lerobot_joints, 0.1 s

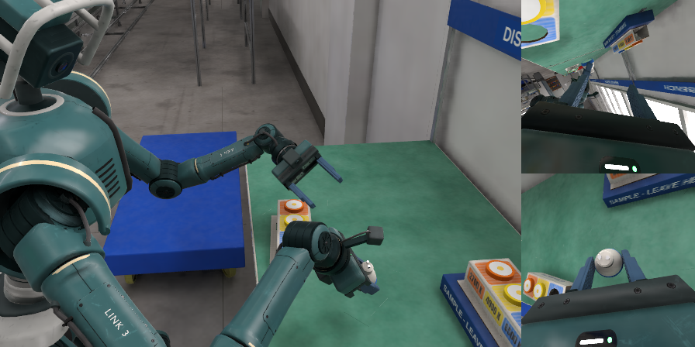R joints 43 51 -45 109 -133 62 48, 562 -223 106, 66 24 -71, 7 -96 -26, 48. L joints 35 11 -19 88 -102 63 95, 567 -2 165, 32 -92 -24, 81 14 57, 72. Torso joints 408. Base. Camera 207 -822 704, 22 84 -49, 96 -27 -2
{"right_j1.pos": 43.0, "right_j2.pos": 51.5, "right_j3.pos": -44.5, "right_j4.pos": 109.4, "right_j5.pos": -133.0, "right_j6.pos": 62.5, "right_j7.pos": 48.2, "right_grip.pos": 44, "left_j1.pos": 35.0, "left_j2.pos": 10.8, "left_j3.pos": -19.4, "left_j4.pos": 87.9, "left_j5.pos": -102.1, "left_j6.pos": 63.2, "left_j7.pos": 94.8, "left_grip.pos": 66, "t1.pos": 407.6, "forward.pos": 0.0, "left.pos": 0.0, "turn_left.pos": 0.0}

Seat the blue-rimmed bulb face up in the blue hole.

{"right_j1.pos": 40.1, "right_j2.pos": 46.7, "right_j3.pos": -40.0, "right_j4.pos": 109.8, "right_j5.pos": -130.3, "right_j6.pos": 57.0, "right_j7.pos": 57.1, "right_grip.pos": 37, "left_j1.pos": 35.0, "left_j2.pos": 10.8, "left_j3.pos": -19.4, "left_j4.pos": 87.9, "left_j5.pos": -102.1, "left_j6.pos": 63.2, "left_j7.pos": 94.9, "left_grip.pos": 66, "t1.pos": 407.6, "forward.pos": 0.0, "left.pos": 0.2, "turn_left.pos": 0.0}
